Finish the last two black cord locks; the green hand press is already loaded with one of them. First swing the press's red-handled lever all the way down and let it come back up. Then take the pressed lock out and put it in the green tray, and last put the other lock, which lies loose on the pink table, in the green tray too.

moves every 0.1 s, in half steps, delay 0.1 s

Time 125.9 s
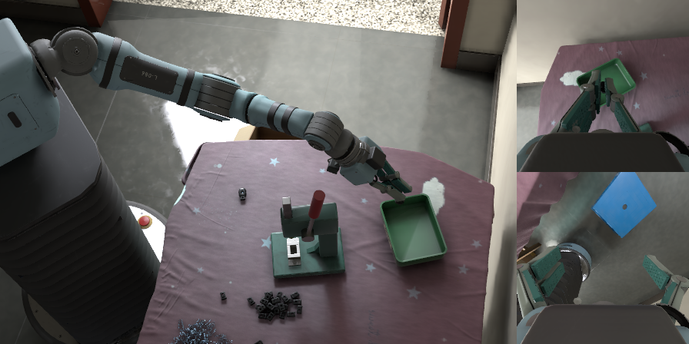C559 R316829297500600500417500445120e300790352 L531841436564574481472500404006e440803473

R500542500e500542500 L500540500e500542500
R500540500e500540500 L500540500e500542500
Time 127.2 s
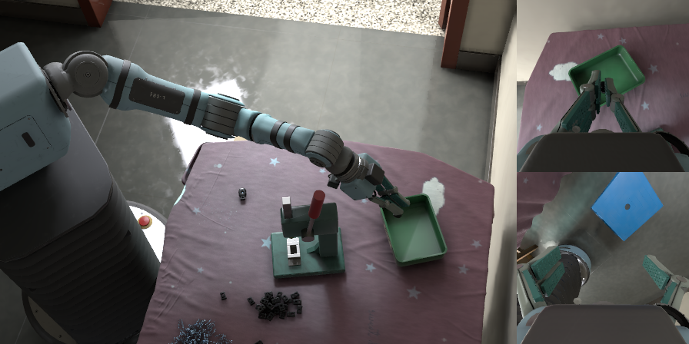C559 R316843296500600500417500445120e300804351 L531854436564574481472500404006e440818473

L504536498
L506548498
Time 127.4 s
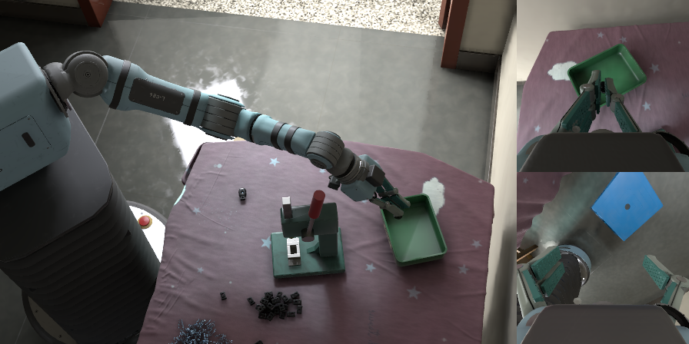C559 R316843296500600500417500445120e300804351 L532857436564574481472500404006e440818472

L506550496
L504542498502500500500
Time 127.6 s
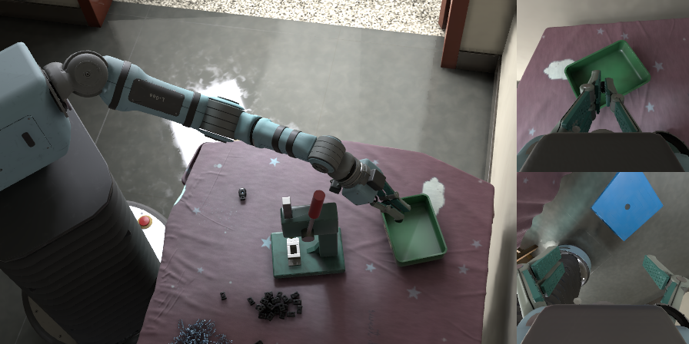C559 R316843297500600500417500445120e300804351 L532863436564574481472500404006e440818469

L500530498
L498518500500498500518
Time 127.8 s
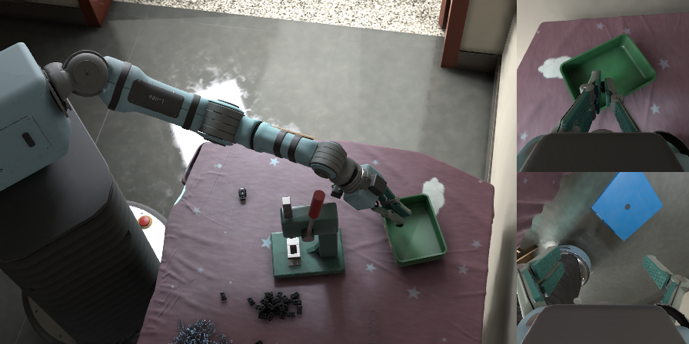C559 R316843296500600500417500445120e300804351 L533867436564574481472500404006e440817467

hold
hold
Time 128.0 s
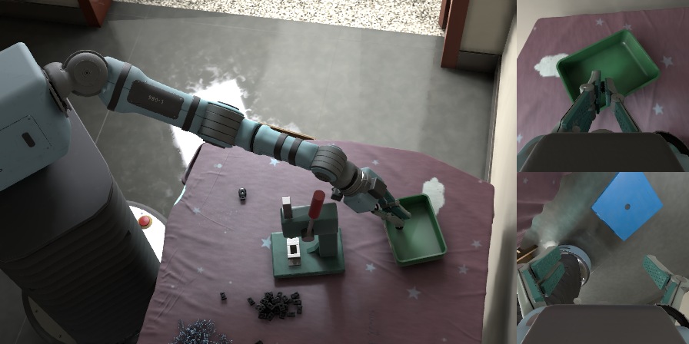C559 R316843296500600500417500445120e300804351 L533868436564574482472500404009e440817467

hold
hold
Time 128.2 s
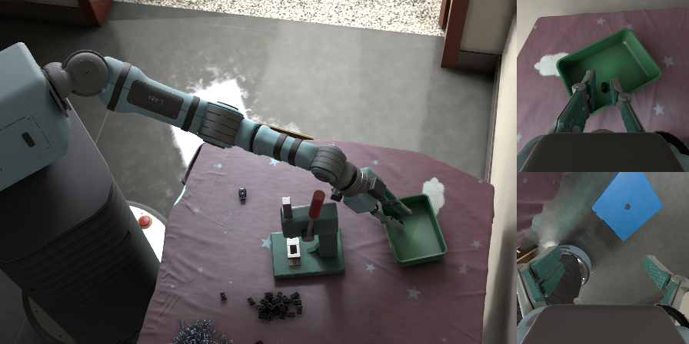C559 R316843297500600500417500445120e300804351 L533868436564574482473500404024e440817467

hold
L500488500
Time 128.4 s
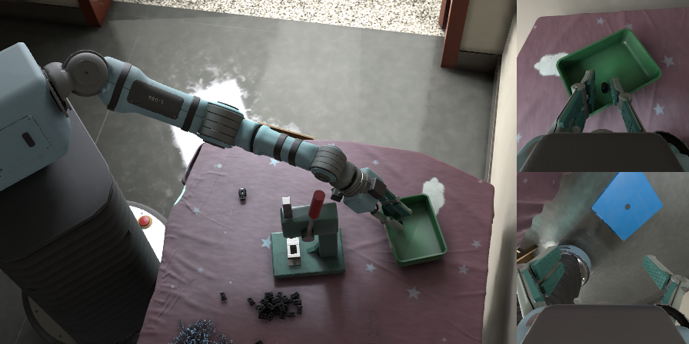C559 R316843296500600500417500445120e300804351 L533868436564574482473500404024e440817467

L498476500
L496460502
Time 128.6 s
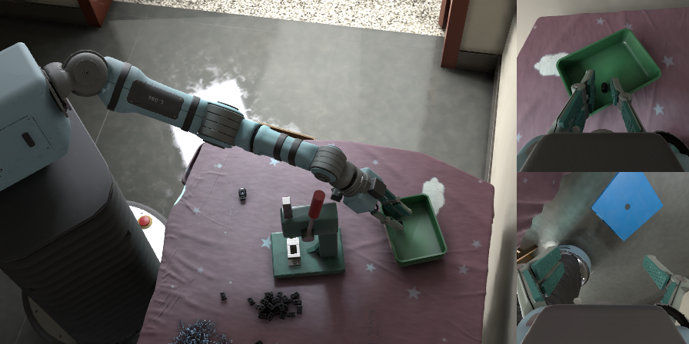C559 R316843296500600500417500445120e300804351 L533867436564574482473500404024e440818468

L494450504
L492456501
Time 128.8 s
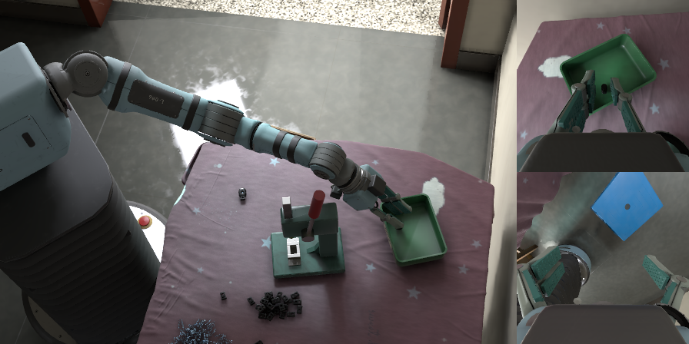C559 R316843296500600500417500445120e300804351 L532862436564574482473500404024e440818471

L494468502
L498484500
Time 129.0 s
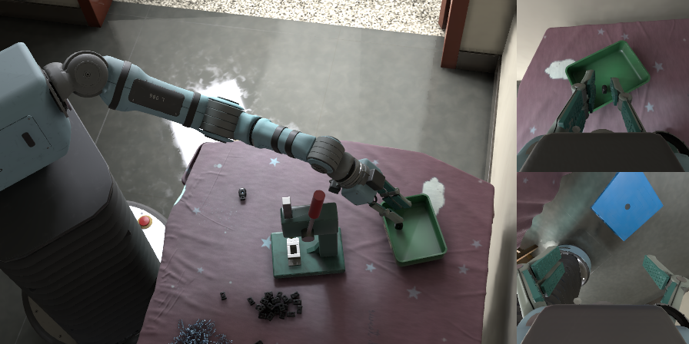C559 R316843297500600500417500445120e300804351 L531858436564574482473500404024e440818472

hold
L500500500
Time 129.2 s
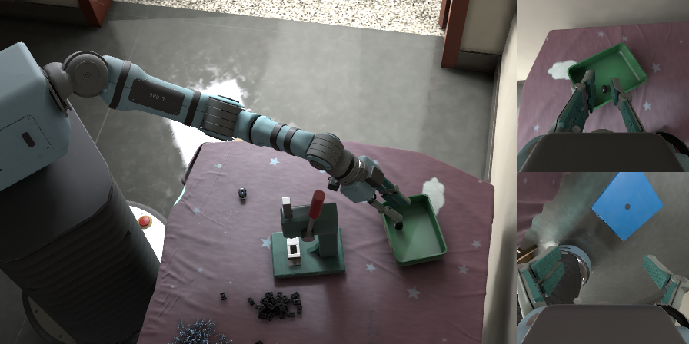C559 R316843297500600500417500445120e300804351 L531856436564574482473500404024e440818472

hold
L500498500
R498492500e498494500 L500492500e500492500
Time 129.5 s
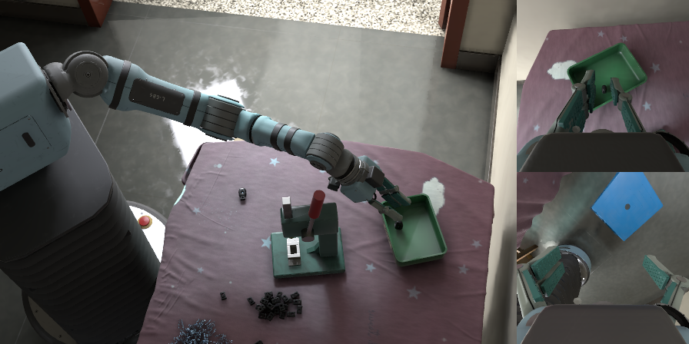C559 R316843296500600500417500445120e300804351 L531856436564574482473500404024e440818472

R498480500e500480500 L500480500e500480500
R500464500e500466500 L500464500e500464500
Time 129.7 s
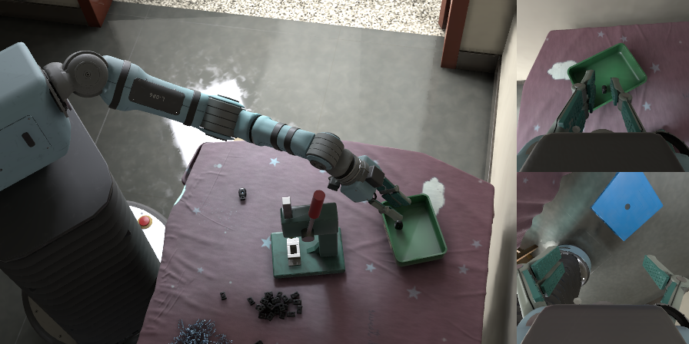C559 R316842296500600500417500445120e300802351 L531855436564574482473500404024e440817472

R500452502e500456500 L498452500e500456500
R500446502e500450500 L498446502e502452502
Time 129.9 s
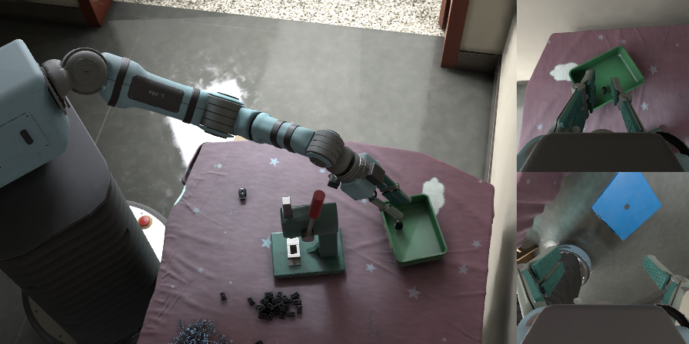C559 R316837296500600500417500445120e300798351 L531851436564574482473500404024e440812472

R500446500e500448498 L500444502e502450502
R500454500e500454500 L500452500e500454500
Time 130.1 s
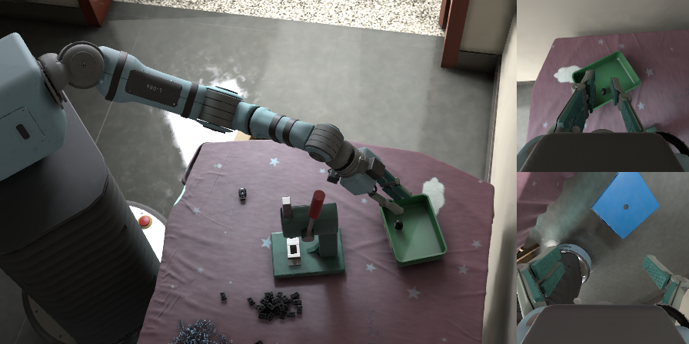C559 R316831297500600500417500445120e300792351 L531845436564574482473500404024e440807473

R500458500e500458500 L500458500e500458498
R500460500e500460500 L500462500e500460500
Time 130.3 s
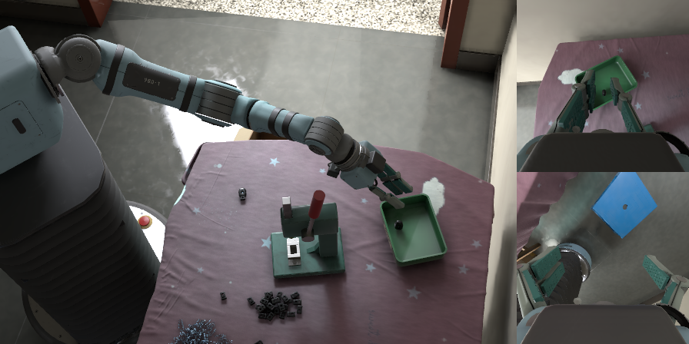C559 R316827297500600500417500445120e300788351 L531840436564574482473500404024e440802473

R500460500e500460500 L500460500e500460500
R500460500e500460500 L500460500e500460500
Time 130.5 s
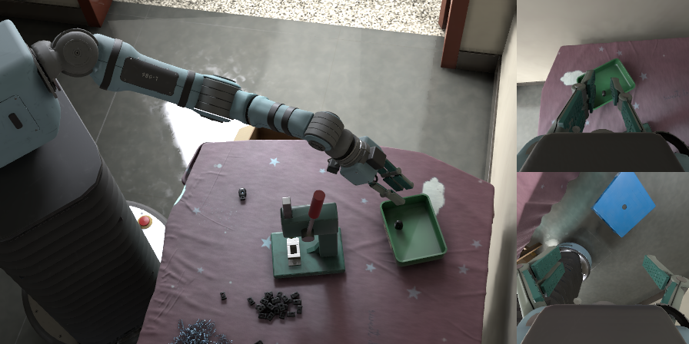C559 R316822297500600500417500445120e300783351 L531836436564574482473500404024e440798473

R498462500e500462500 L500462500e500460500
R498462500e500462500 L498460500e500460500
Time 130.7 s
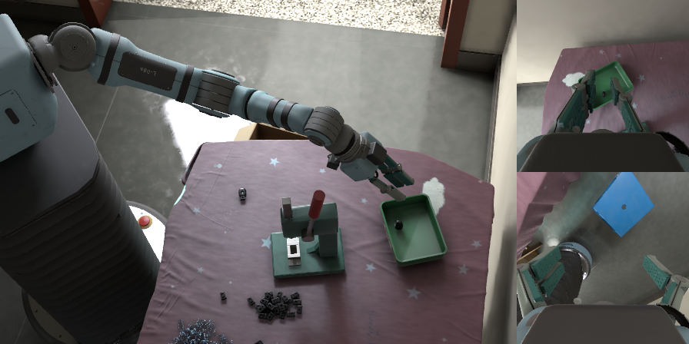C559 R316818297500600500417500445120e300779351 L531832436564574482473500404024e440794473

R500466500e498464502 L498464500e498460500
R500478500e500472502 L500478500e498466498
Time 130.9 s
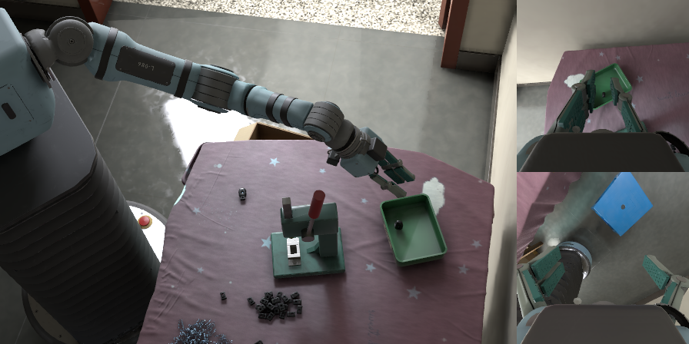C559 R316814296500600500417500445120e300775351 L531827436564574482473500404024e440790473

hold
L500500500
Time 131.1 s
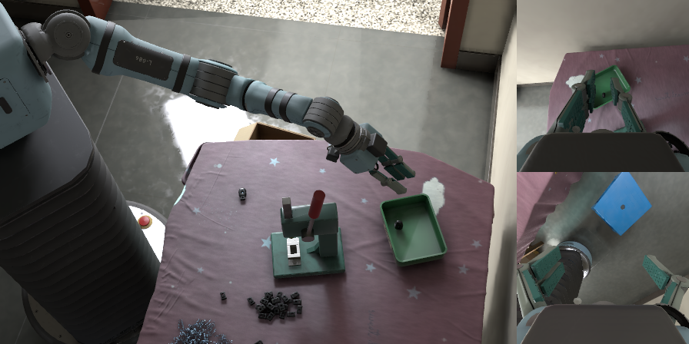C559 R316812297500600500417500445120e300773351 L531826436564574482473500404024e440787472

hold
hold
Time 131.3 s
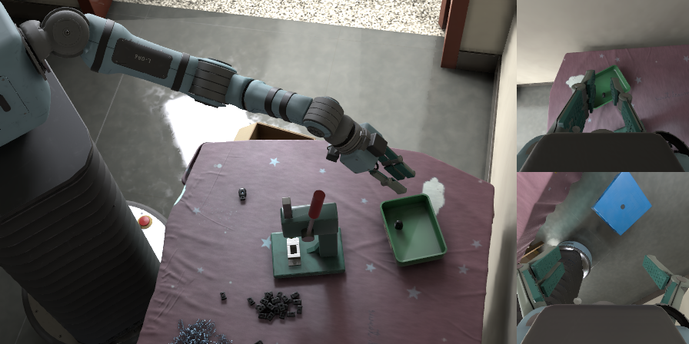C559 R316813297500600500417500445120e300774351 L531826436564574482473500404024e440788472

hold
L488500503502506500500
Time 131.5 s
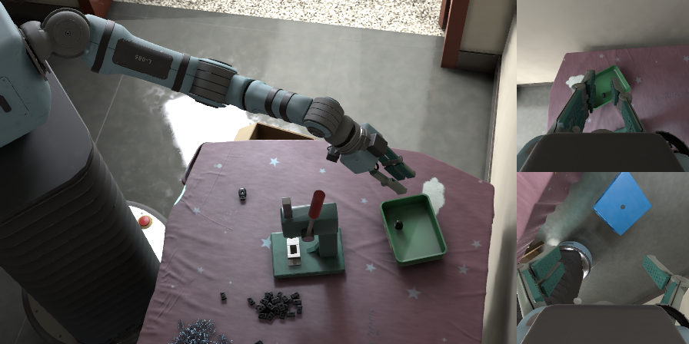C559 R316812296500600500417500445120e300774351 L531826436564574482473500404024e440788472

L471504506504512498500
L451516510504520496500
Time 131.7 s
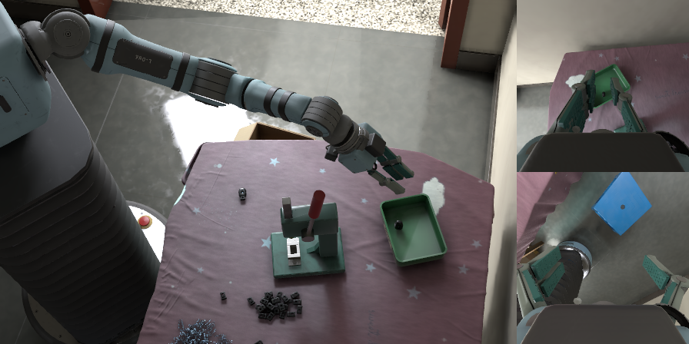C559 R316813296500600500417500445120e300774351 L529826436564574480469501405024e439790476

L431528513506528496500
L417536516506534498500
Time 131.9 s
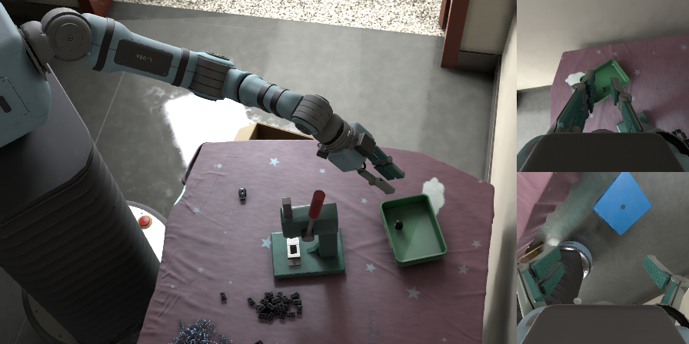C559 R316813296500600500417500445120e300774351 L522829438564573476461504408024e436794486

L409540515508536499503
L405544515508538499500
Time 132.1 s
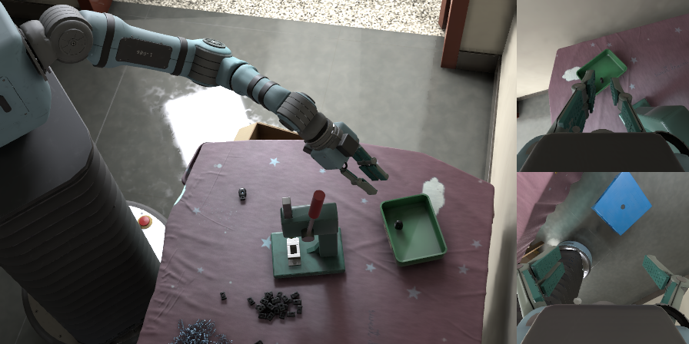C559 R316812297500600500417500445120e300774351 L513833439561573471450507414024e433795497

L405544515508538501500
L405542515508538501500
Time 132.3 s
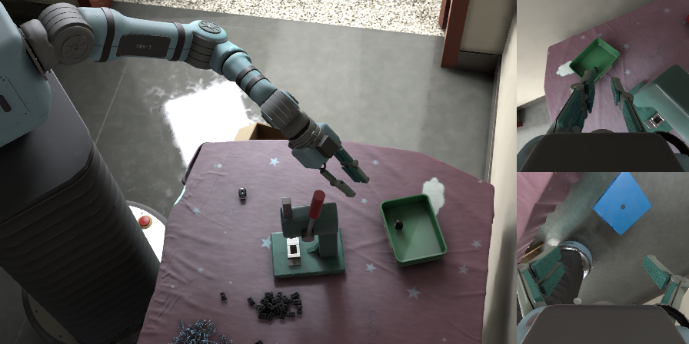C559 R316812297500600500417500445120e300774351 L503837441558573465439511421027e431793508

L403542515508538501500
L405542515508538501500
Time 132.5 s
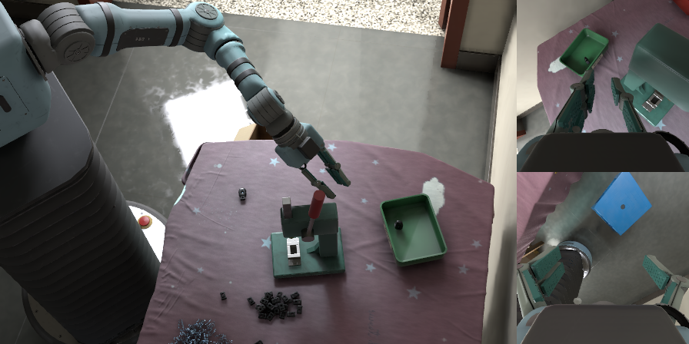C559 R316812296500600500417500445120e300774351 L493842443554574460430514430027e430788516

L404542517508538501500
L402544517508538501503
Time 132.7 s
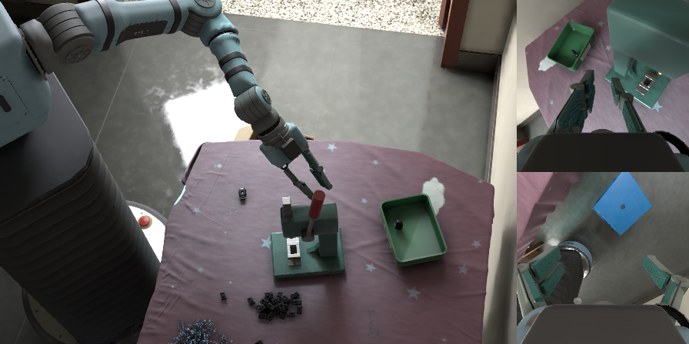C559 R316812296500600500417500445120e300774351 L483846444550574455422516440027e429783520

L402544517508538501500
L404542521508538501500
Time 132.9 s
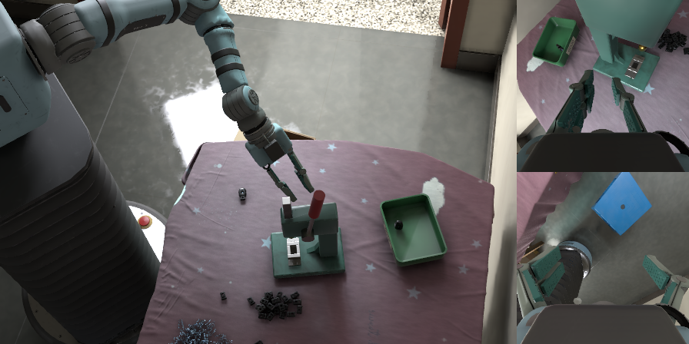C559 R316812296500600500417500445120e300774351 L474851446544575451415519451030e428780524

L406542529510538501500
L409540537510536499500
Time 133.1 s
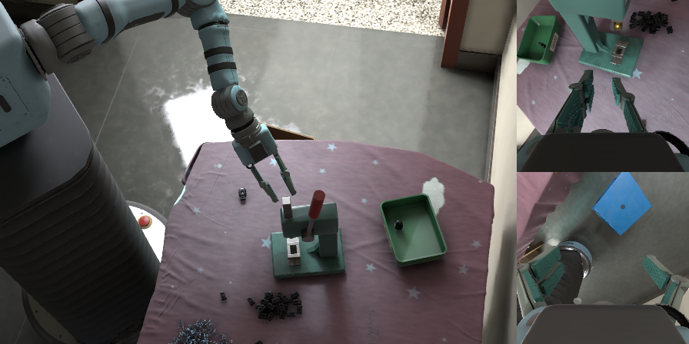C559 R316812296500600500417500445120e300774351 L464855449539576448409521464030e427777526

L412540546508536499500
L418538550508536501500
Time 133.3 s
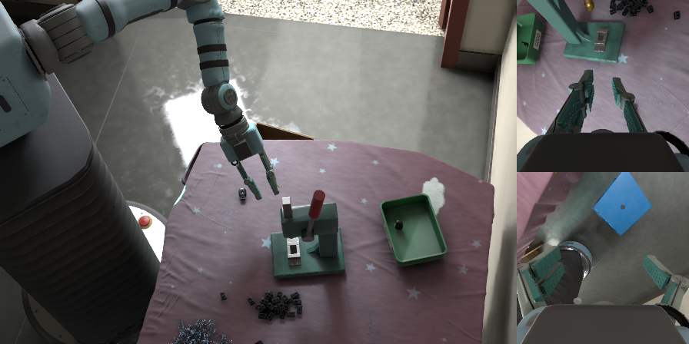C559 R316812296500600500417500445120e300774351 L455859453533577446406523475030e426775528

L428536549508532501503
L445528538506524500500
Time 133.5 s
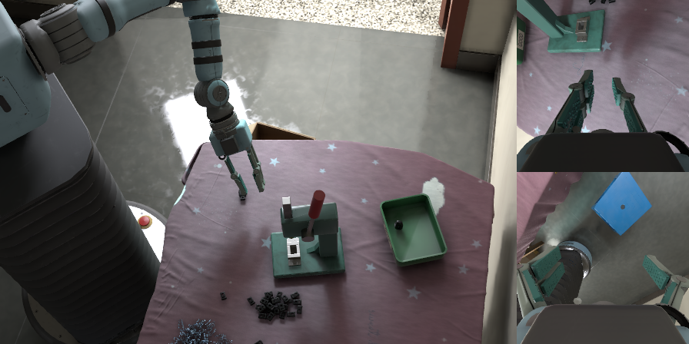C559 R316812296500600500417500445120e300774351 L447863458528578444404525487030e425773530

L464518525504516500500
L481508513504510502500
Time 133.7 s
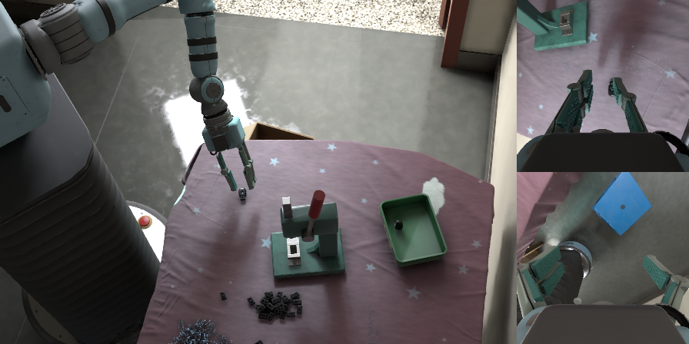C559 R316812297500600500417500445120e300774351 L443865461525579443403525493033e423774532

hold
hold
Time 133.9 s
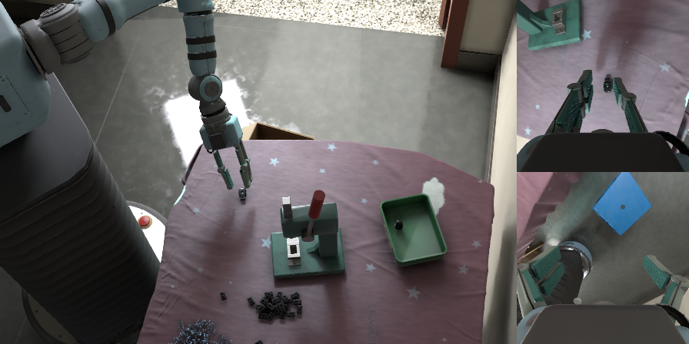C559 R316812297500600500417500445120e300774351 L443865461523579444403524495033e423773532

hold
hold
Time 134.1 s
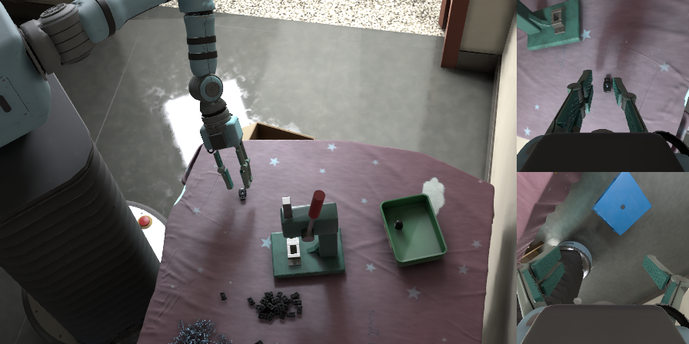C559 R316812296500600500417500445120e300774351 L443865461523580444403524495033e423773531

hold
L500508502
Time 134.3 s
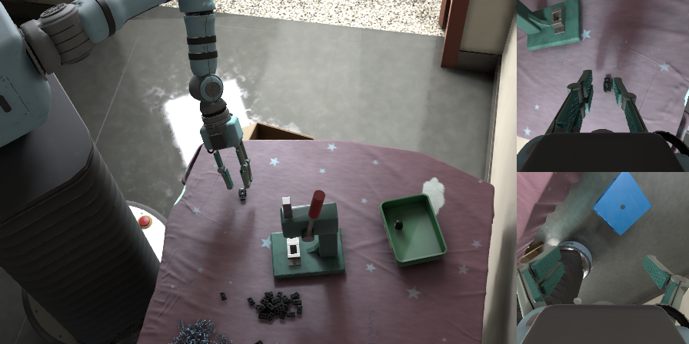C559 R316812296500600500417500445120e300774351 L443865461523580444403524495033e424773531

L500516500
L500524496
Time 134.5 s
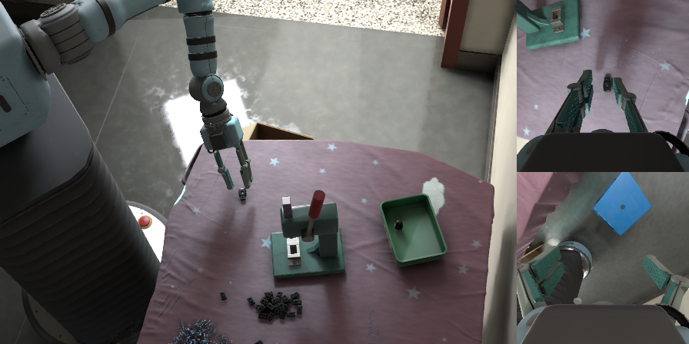C559 R316812296500600500417500445120e300774351 L443867461523580444403524495033e421776533

L500530494
L498530496
